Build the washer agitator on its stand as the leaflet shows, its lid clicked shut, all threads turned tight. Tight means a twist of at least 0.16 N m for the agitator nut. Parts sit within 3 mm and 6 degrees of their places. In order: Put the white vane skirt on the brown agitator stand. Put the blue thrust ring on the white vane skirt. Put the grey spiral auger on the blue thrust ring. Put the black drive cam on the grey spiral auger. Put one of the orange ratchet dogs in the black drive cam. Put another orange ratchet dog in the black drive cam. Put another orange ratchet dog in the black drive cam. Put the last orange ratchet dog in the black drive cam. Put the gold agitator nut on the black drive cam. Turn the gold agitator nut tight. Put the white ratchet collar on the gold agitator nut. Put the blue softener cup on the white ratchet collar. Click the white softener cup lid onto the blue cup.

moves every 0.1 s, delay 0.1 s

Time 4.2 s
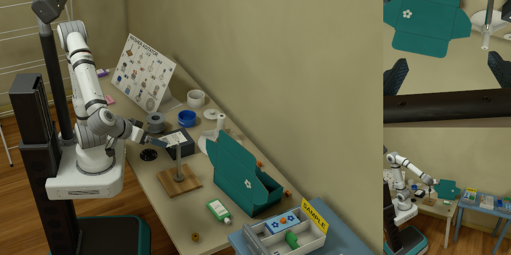C539 R477756548567564538435525572110e403685606

hold
R503501503497497500500
R508504508493492499493
R515507515488486498500
R520510521484481497495
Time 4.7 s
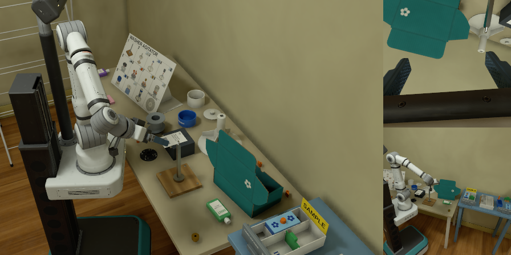C539 R479757550565566539430530565103e402685606

R523511526481477497500
R523512528480476496495
R522512529481475495500
R521512531481475495495
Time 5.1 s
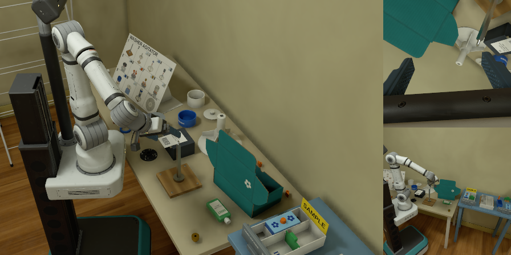C539 R490763562554574540416548525093e399685604

R520511532481475495500
R518511533482474494495
R516511534482474494500
R516511534483474494496
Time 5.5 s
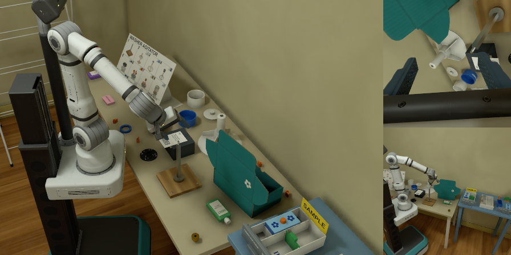C539 R497767574546580538417555486083e397685602

R514511536483474493500
R514512536483474493496
R513514537483474493500
R513515538484474493496
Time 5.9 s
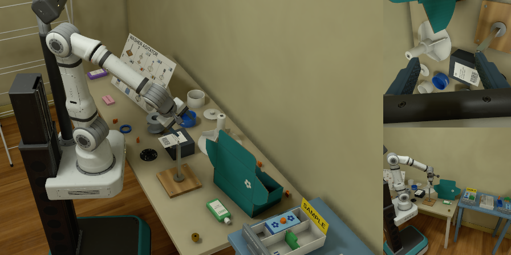C539 R504773591540586532439551440075e398685597

R513517540484473493500
R514519541484473493497
R514522542485473493500
R515525543485473493500
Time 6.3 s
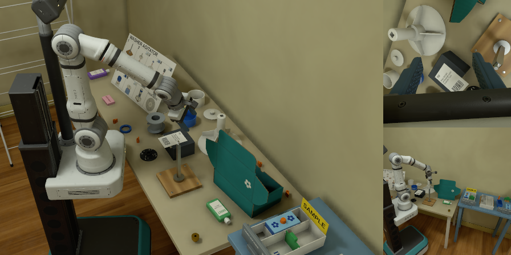C539 R509781608537589527472538412068e405684594

R517530546485473493500
R519535549485473492500
R521539550486475493500
R521541549487476493500
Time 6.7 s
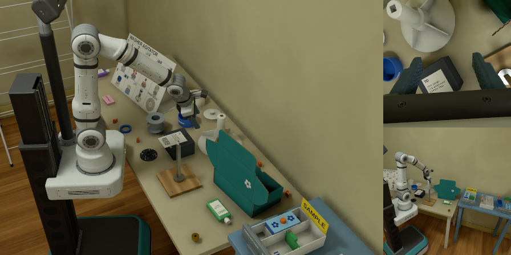C539 R516793625537590522507521402068e416685595

R520540546489479494500
R517536541491482494500
R512528532493487496500
R509520524495490497500
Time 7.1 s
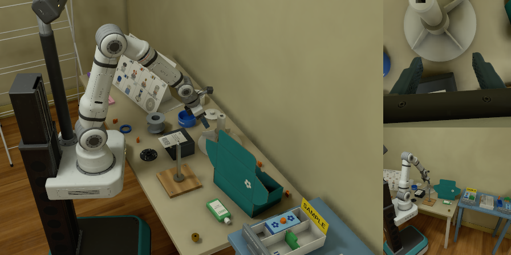C539 R524809644538591518537503407068e439690607

R505512514497494498500
hold
hold
hold
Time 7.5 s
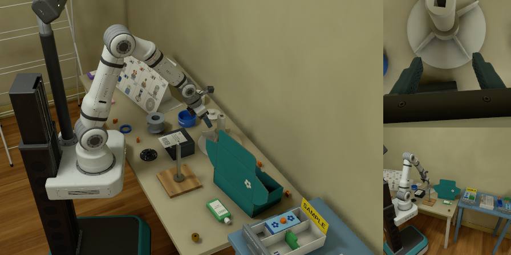C539 R525813648539590518542500409068e443692610

R502500501
R511498506
R522495511
R534494517
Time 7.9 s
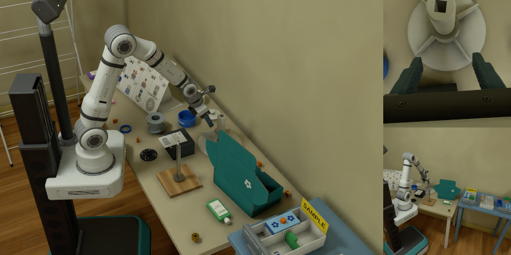C539 R529812650539590518542500409068e445693611

R538495520
R532505517
R521515511
R512521506
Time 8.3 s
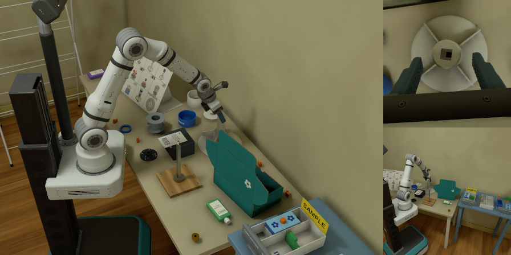C539 R541813656538591518542500409068e452697615

R507520504
R504517502
R503512501
R502506500
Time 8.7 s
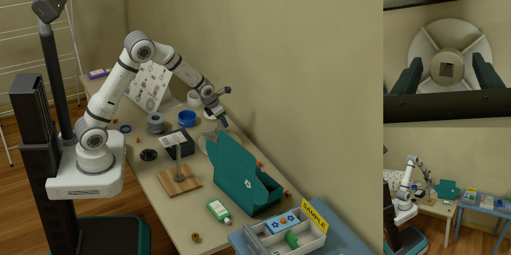C539 R544820658539590518542500409068e459702618

R501502500
hold
R499500500500500500461
hold
hold
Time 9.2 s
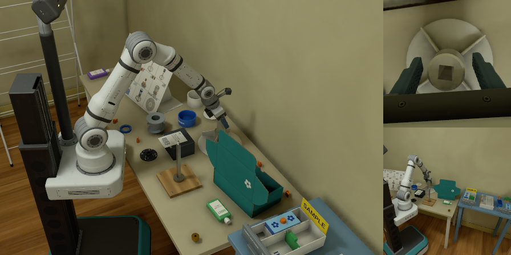C539 R544821658539590518542500409066e460703618

hold
hold
hold
hold
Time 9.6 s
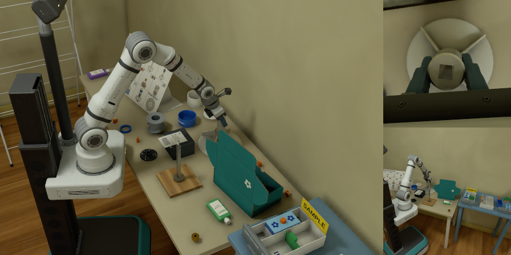C539 R544821658539590518542500409040e460702618

hold
R499485500
R496468498
R491447495
R485436491
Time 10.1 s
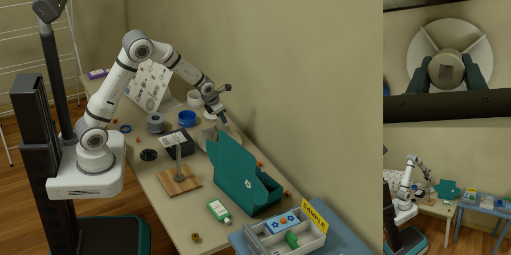C539 R542811657538591518542500409040e454698615

R481431489
R477432487
R476433486
R476433486
